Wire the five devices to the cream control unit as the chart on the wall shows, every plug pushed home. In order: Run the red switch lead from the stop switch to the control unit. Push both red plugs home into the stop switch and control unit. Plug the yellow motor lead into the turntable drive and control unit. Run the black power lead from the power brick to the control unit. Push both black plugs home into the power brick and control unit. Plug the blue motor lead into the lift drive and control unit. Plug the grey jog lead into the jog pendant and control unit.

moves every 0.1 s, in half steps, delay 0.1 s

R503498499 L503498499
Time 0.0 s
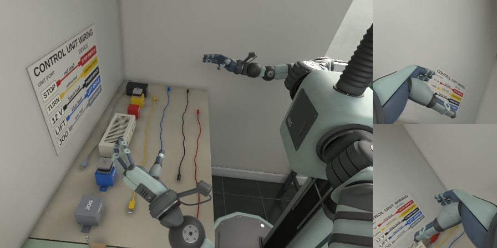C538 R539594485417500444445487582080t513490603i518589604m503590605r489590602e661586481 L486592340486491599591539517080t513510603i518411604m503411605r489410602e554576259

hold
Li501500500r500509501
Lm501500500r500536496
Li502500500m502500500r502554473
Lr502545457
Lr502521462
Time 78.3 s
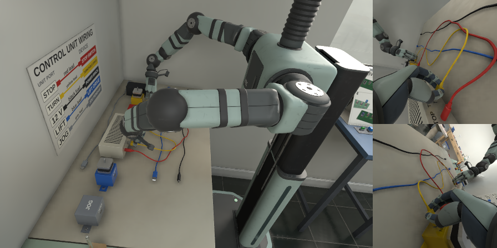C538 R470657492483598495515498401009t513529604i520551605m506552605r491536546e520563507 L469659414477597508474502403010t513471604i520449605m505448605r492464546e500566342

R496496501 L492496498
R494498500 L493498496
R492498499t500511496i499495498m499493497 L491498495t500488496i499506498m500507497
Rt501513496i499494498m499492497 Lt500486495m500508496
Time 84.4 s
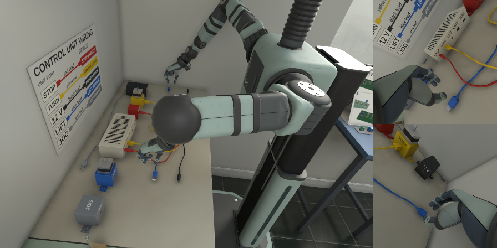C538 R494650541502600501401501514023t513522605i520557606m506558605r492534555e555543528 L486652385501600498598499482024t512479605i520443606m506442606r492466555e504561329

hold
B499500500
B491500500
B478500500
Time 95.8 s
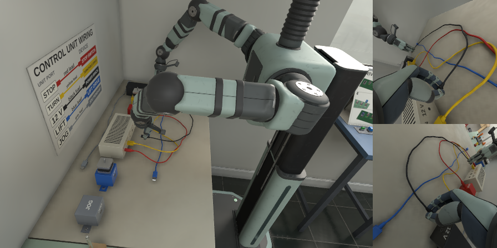C538 R479656518490595531497531405005t513531604i520548605m505550605r492536547e520549505 L477657424487599500484498401006t513471604i520452606m505452605r492464547e499562351

L501500498
hold
hold
hold
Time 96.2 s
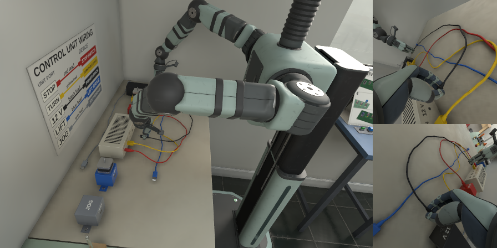C538 R478656518490594531497531405005t513531604i520548605m505550605r492536547e520550505 L476658424488599500483497402006t513471604i520452606m505452605r492464547e499563352

L486506498
L471512499501498503500
L470512501
L477504501
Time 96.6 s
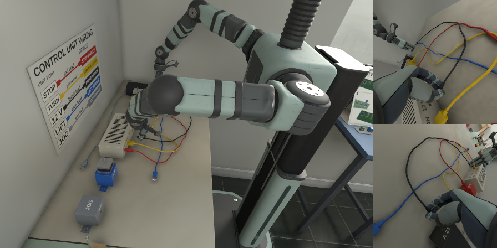C538 R478656518490594531497531405005t513531604i520548605m505550605r492536547e520550505 L472660424487599500484498401006t513471604i520452606m505452605r492464547e499564353

L490500499
L499500497
hold
L501498498
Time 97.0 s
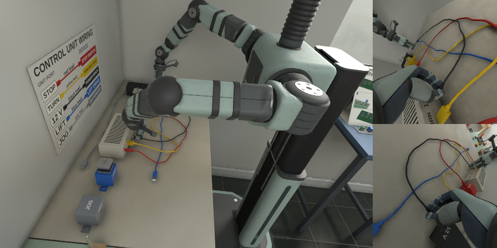C538 R478656518490594531497531405005t513531604i520548605m505550605r492536547e520550505 L470660424487599500484498401006t513471604i520452606m505452605r492464547e499566354

hold
hold
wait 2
L504496499
hold
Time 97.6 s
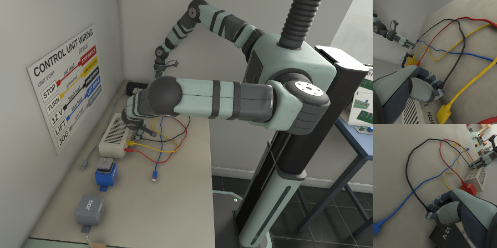C538 R478656518490594531497531405005t513531604i520548605m505550605r492536547e520550505 L470660424487599500484498401006t513471604i520452606m505452605r492464547e499566354

hold
hold
L499500496
L496500492499500502500
L494498494
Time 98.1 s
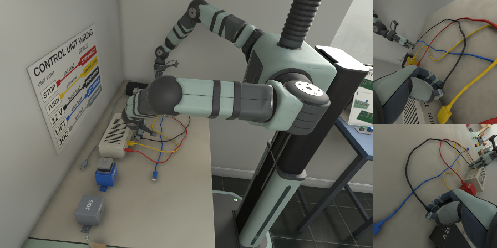C538 R478656518490594531497531405005t513531604i520548605m505550605r492536547e520550505 L470660424486599500484498401006t513471604i520452606m505452605r492464547e499566354

L492498498
L494498500
L497498501
L499498502t500486495i498508497m500506497
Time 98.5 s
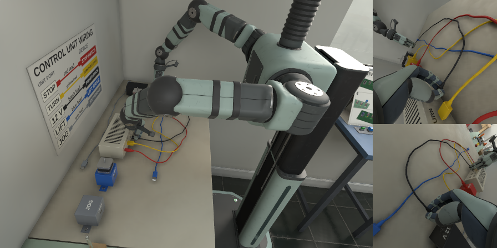C538 R478656518490594531497531405005t513531604i520548605m505550605r492536547e520550505 L468660424486599500484497401006t513471604i520452606m505452605r492464547e499566355

L497498501
L496496499
L496494494t500485495m499507497
L492492493t501483494i498509497m499508497
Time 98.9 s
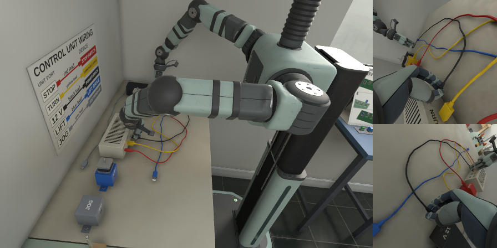C538 R478656518490594531497531405005t513531604i520548605m505550605r492536547e520550505 L468660425486599500483497401006t512471604i520452606m506452605r492464547e499566356

L488492492t501481493i498510496m499509496
Li498511496m500510495
R501498498 L489496494m499511494
hold
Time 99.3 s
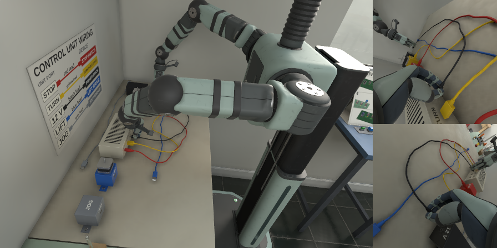C538 R479656518490594531497531405005t513531604i520548605m505550605r492536547e520550505 L467659424487599500483497401006t513470604i520452606m506451606r492464547e499566355

L491496495
hold
hold
L487496494
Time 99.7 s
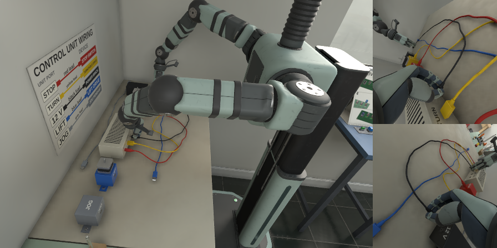C538 R478656518490594531497531405005t513531604i520548605m505550605r492536547e520550505 L467659424487599500483497401006t513470604i520452606m504451606r492464547e499566355

Rt500517493i499492497m499490495 L485496495
L485496495
L485496493
hold
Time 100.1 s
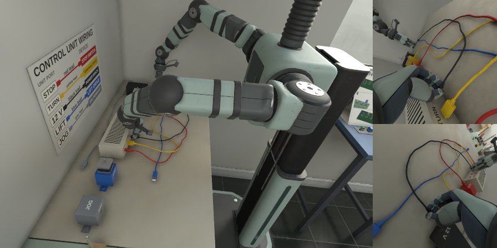C538 R479656518490594531497531405005t513530604i520547605m504549605r492536547e520550505 L466659424487599500483498402006t513470604i520451606m504452606r492464547e499566356

L485496493
Li497513495
L485496493
hold
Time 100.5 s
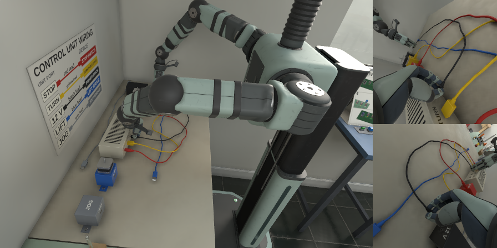C538 R478656518490594531497531405005t512530604i521547605m504549605r492536547e520550505 L466659424487599500483498402006t513470604i521451606m504452606r492464547e499566356

hold
L492498493t499491497i498507498m500506498
L497498495501498504500t499500500i499500500m500500501
L504498495502500513500t500501500i500499500m500499500
L510500495505500525500e500498475
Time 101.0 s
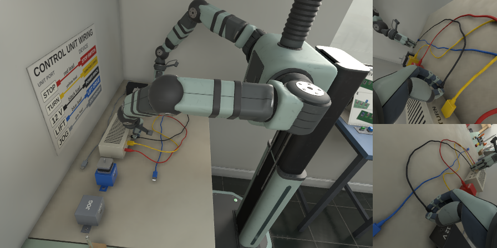C538 R478656518490594531497531405005t512530604i521547605m504549605r492536547e520550505 L466659424486599500483498401007t513471604i521451606m504451606r492464547e499566355

L518502495508500540500t500501500i500500499m500500499
L525504495512502554500i500499500m500499500
L528504497512502561500t500505500i500495500m500495500
L528506497512502561500t500508500i499491500m500492500r500501504
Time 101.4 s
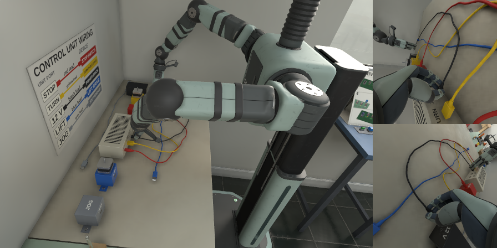C538 R478656518490594531497531405005t512530604i521547605m504549605r492536547e520550505 L468659424459591506483499402010t513472605i521450606m504450606r492464547e499565349

L522508497512502561500t500506500i499493499m500493499r500502505e506556483
L512508495511502556500i499497499m501496499r500502506e508568490
L506504494508500540500r500501505
L503500497503500522500
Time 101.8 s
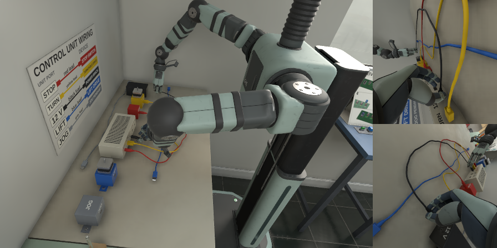C538 R478656518490594531497531405005t512530604i521547605m504549605r492536547e520550505 L472660424425565514481500402024t513478605i520442605m505442605r492466551e500575345

Lr500500502
hold
Lr500500501
hold
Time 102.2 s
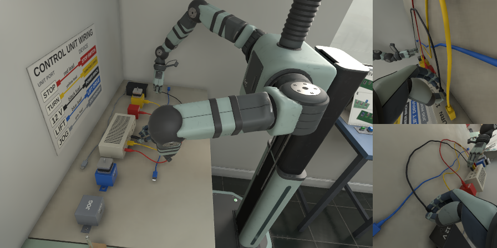C538 R478656518490594531497531405005t512530604i521547605m504549605r492536547e520550505 L472660424419557515481499402024t513479605i520442605m505442605r492466555e501579346

Lt500498500i500501500m500501500
L501498496502500501500t500495500i500504500m500505500
Lt500495500
Lt500495500i500504500m500505500
Lt500495500i500504500m500505500
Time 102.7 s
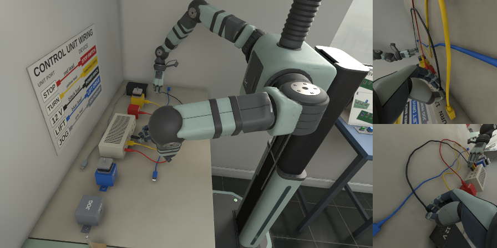C538 R478656518490594531497531405005t512530604i521547605m504549605r492536547e520550505 L472660424419557515481500402015t513474605i520446605m505447605r492466555e501579345

Lt500496500i500504500m500505500
Lt500495500i500505500m500505500
Lt500495500i500505500m500505500
Lt499495500i500505500m500505500
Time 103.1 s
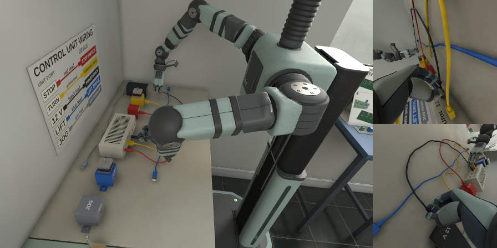C538 R478656518490594531497531405005t512530604i521547605m504549605r492536547e520550505 L472660424419557515481500402004t513469605i520451605m505453605r492466555e501579345

Lt499495500i500505500m500505500
Lt500500499i500506500m500505500
Lt500500499i500507499m500505500
Li499508498m500500499
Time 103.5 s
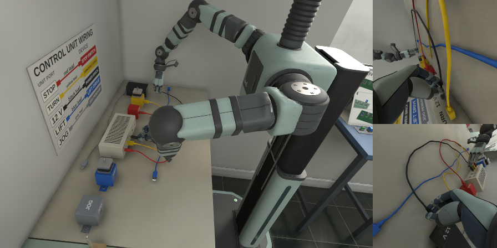C538 R478656518490594531497531405005t512530604i521547605m504549605r492536547e520550505 L472660424419557515481500402001t513469605i521454607m506457606r492466555e501579345

Lt500492498i498505498m499502498
Lt501488497i498505498m499503498r500500498
Lt501489497
Ri498491497 Lr500500498
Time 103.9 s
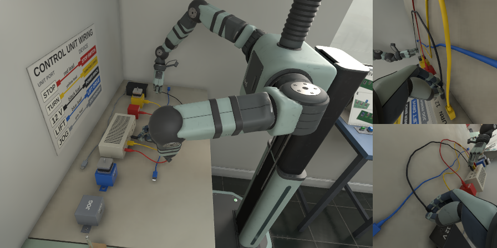C538 R478656518490594531497531405005t512530604i521547605m504549605r492536547e520550505 L472660424419557515482500402000t513467605i521455606m505460604r492466554e501579345

L498498499r500500498
L494498500
L488496498
L480496496
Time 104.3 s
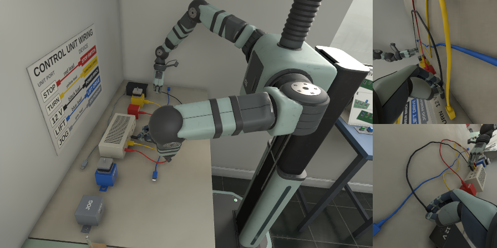C538 R478656518490594531497531405005t512530604i520547605m504549605r492536547e520550505 L471660424420557515481500402000t513467605i521455606m505460604r492466552e501579345

L474496496500500500500
L470494495
L470496495t499492497i497509497
L473496493t498492497m500502499
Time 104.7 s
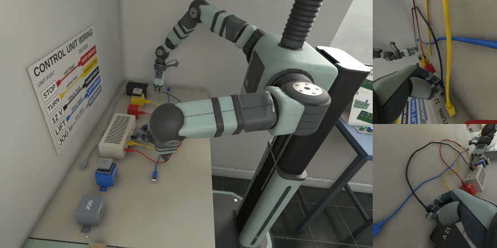C538 R479656518490594531497531405005t512530604i520547605m504549605r492536547e520550505 L469660423420558516480500402000t516463603i522451607m505461604r492466552e500577345

Lt498492497i496512496r500499499
Lt497491497m500502499
hold
Lt497490496i496515495m500502499r500500499
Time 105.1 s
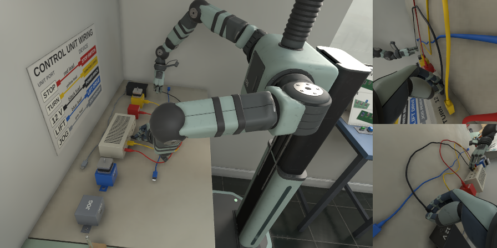C538 R479656518490594531497531405005t512530604i520547605m504549605r492536547e520550505 L469660423421559516480500402000t517462603i522450608m505463603r492465551e500577345

hold
Lt497488495i495516494m500502498r500500498
L475496498
L470492496t497486494i494517494m500502499
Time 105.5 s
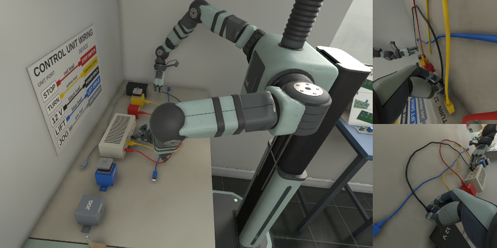C538 R479656518490594531497531405005t512530604i520547605m504549605r492536547e520550505 L468659423421559516480500402000t518461603i524449608m505465602r492465550e500577345

L465490497
L461490498t497486493i493520493m500502499r500499499
L461492498t496485493
hold
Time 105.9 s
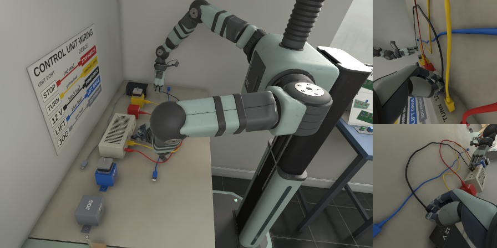C538 R479655518490594531497531405005t512530604i520547605m504549605r492536547e520550505 L468659423421560516480500402000t521458602i526446608m505467601r492465549e500576345

L463494498t495485492i491523492m500501499r500500499
Lt495484491i491524491
Ri497491496m501491496 L463494498502496507500
hold
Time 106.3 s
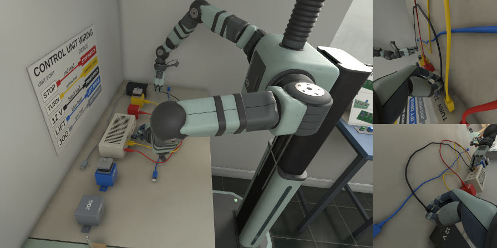C538 R479655518490594531497531405005t512530604i520547605m504549605r492536547e520550505 L467659423422560517479500402000t520456601i523443608m504468600r492464548e500575345

hold
L479496493t498491495i495525494m500501500
L491498489t501497499i498511499m500501500
L499500489t504501500i499501500m500499500
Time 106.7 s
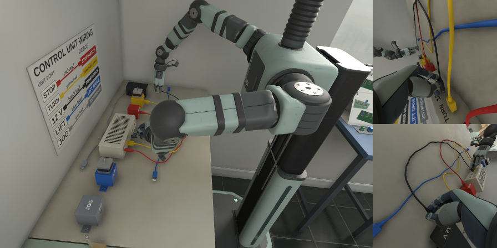C538 R479656519490595531497531405005t512530604i519546605m506549605r492536547e520550505 L467658423421559517479501402000t516453600i524440609m504468600r492464548e500575345

L504502493t504502500i498499500
Rt502518493 L515506499t503502500i498499500m500498500e503514499
L528508505t501502500i499498499m500498500
L527506507t499506502i499499499m499495502r500501502
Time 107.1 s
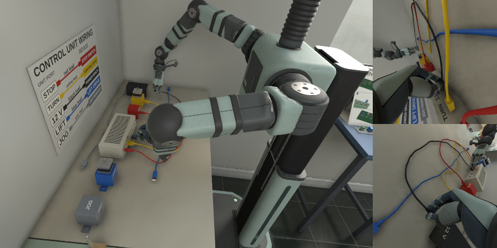C538 R478656518490594531497531405005t512530604i519546605m506549605r492536547e520550505 L469659423420558516481500402000t518456600i522441609m504467600r492464548e500577344

L519504506t497513503i499498498m499488504r500501504
Lt496517504m499483505r500501505
L504500499t496517503i500496498m500482504r500501505
Li500500498m501487502
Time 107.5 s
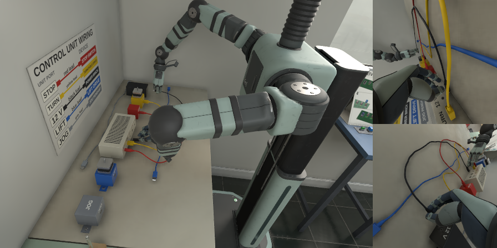C538 R478656518490594531497531405005t512530604i519546605m506549605r492536547e520550505 L472660424420557516481500402010t516469604i520441607m503453604r492466552e501579345

Lt498507501m502493501r500500502
Lt498503500r500500501
Lt499502500i500501500m501499500r500500501
Rt503518494i499492497 Lt499496500i500503500m500502500
Lt500494500i500506500m500505500
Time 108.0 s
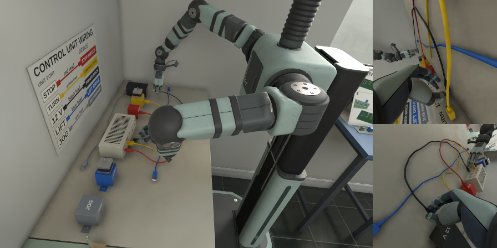C538 R478656518490594531497531405005t512530604i519546605m506549605r492536547e520550505 L472660424420557516481500402023t513478605i520442606m505443605r492466555e501579345

L501500498i500506500
Lt500494500i500506500m500505500
Lt500495500i500506500m500505500
Lt499495500i500507500m500505500
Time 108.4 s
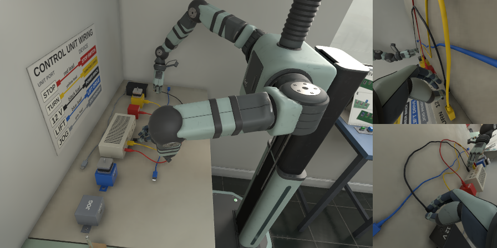C538 R478656518490594531497531405005t513530605i519547605m506549605r492536547e520550505 L472660424420557516481500402012t513472605i520448606m505448605r492466555e501579345

Lt500495500i500507500m500505500
Lt500495500i499507500m500506500
Lt500495500m500506500
Lt500495499i499505499m500503499
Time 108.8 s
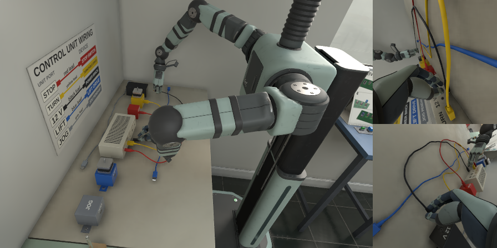C538 R478656518490594531497531405005t513530605i519547605m506549605r492536547e520550505 L472660424420557516481500402000t513466605i520455606m505454606r492466555e501579345

Lt501490497i499505498m500504498r500500499
Lt500496499i500501500m500501499r500500498
Lt500496498i500502499m500502499
Lt500496499
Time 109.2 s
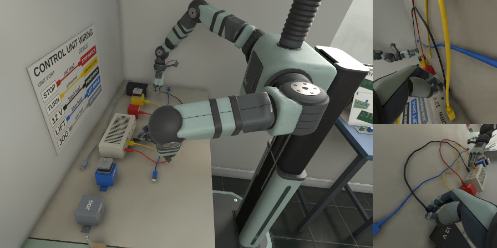C538 R478656518490594531497531405005t513530605i519547605m506549605r492536547e520550505 L472660424420557516481500402000t513464605i520457606m505457605r492466554e501579345

Li499502499
Lt500495498i499502499
Lt500496498r500500499
hold
Lt501495498i499503499
R503498499500498500500t502519493i499492497m498491496 L501498498499500497500t501495499
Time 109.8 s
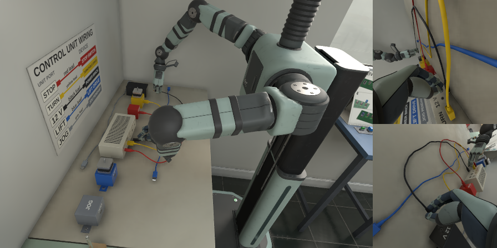C538 R478656518490594531497531405005t513530605i519547605m506549605r492536547e520550505 L472660424420557516481500402000t512464604i520458605m505457605r492466553e501579345

R503500499499498496500 L500494500498498487500t500501500i500498500m500498500
R503504499500498494500 L499490502498498474500t500509500i500490501m500490500r500500502
R501506498501496492500 L499486504495496463500t500515500i501486501m500486500r500500503
R503508499499496489500 L497484503494496454500i500487500m500488500
